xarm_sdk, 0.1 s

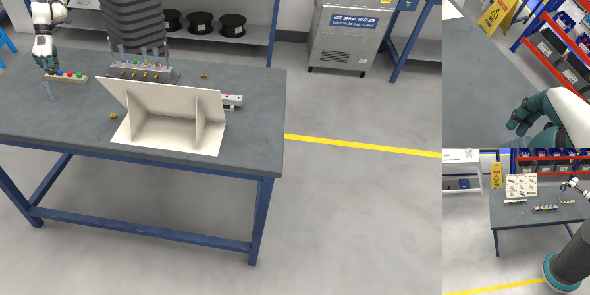R 486 -631 982, 0 1 -100, 80 -59 -1, 28, tips 15 25 124, 24 68 125, 7 68 125, -10 40 66, -21 39 59. Base. Camera 1794 -829 1663, -53 46 -71, 65 76 1
arm.set_servo_cartesian([485.5, -630.6, 981.8, -179.5, -0.3, 53.6])
arm.set_gripper_position(248)
arm.move_thumb(14.8, 25.2, 124.5)
arm.move_index(24.0, 68.1, 125.5)
arm.move_middle(6.7, 68.4, 125.0)
arm.move_ring(-10.1, 40.2, 66.0)
arm.move_little(-21.0, 39.4, 59.2)
base.move(0.0, 0.0, 0.0)

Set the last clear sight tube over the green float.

arm.set_servo_cartesian([486.3, -677.4, 966.5, -180.1, -0.1, 50.6])
arm.set_gripper_position(246)
arm.move_thumb(14.9, 25.9, 124.4)
arm.move_ring(-10.2, 40.2, 65.3)
arm.move_little(-21.5, 39.5, 58.9)
